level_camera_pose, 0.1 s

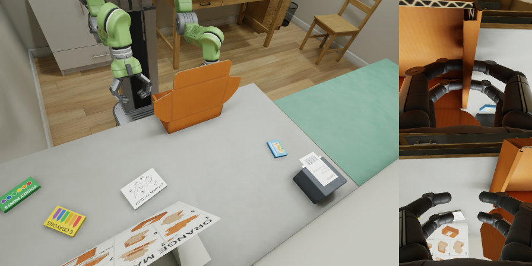R -172 567 576, 17 94 -30, 87 0 49, 39, tips 18 -27 131, 18 27 131, -18 27 130, -18 -27 130. L 132 667 713, 16 95 -26, 87 0 50, 5, tips 18 11 129, 18 -10 130, -18 -10 130, -18 11 130. Base. Camera 1554, 9 78 61, 99 -11 0
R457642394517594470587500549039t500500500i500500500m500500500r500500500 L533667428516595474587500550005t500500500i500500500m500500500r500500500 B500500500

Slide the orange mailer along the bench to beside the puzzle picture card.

Rt500500501i500500501m500500501r500499500 L533666432516595474586500551000t500492494i500512492m500514491r500486490
